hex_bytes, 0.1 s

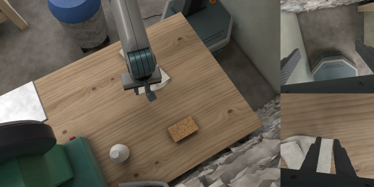R -7 710 224, 0 100 0, -98 0 -22, 28. L 737 525 369, 0 100 0, -88 0 -47, 128. Camera 765, -2 96 29, 100 2 0

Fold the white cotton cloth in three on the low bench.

7E07FD8748007FC7C9C7E800800800800800800000
